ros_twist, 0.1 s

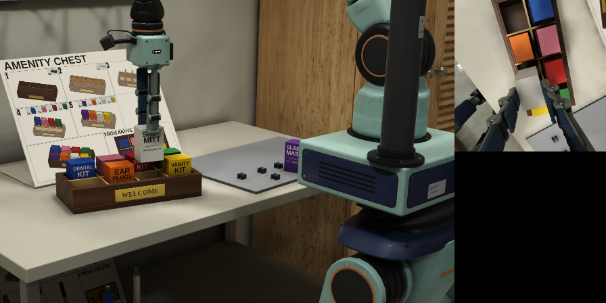R 495 191 1028, 0 0 -100, 97 -25 0, 36. Base. Camera -745 1118 1389, 71 -66 -26, -68 -74 2

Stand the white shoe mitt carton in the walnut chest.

twist: {linear: {x: 0.002, y: -0.002, z: -0.134}, angular: {x: 0.00, y: 0.00, z: 0.00}}
gripper: {position: 0.032}
cmd_vel: {linear: {x: 0.000, y: 0.000}, angular: {z: 0.00}}
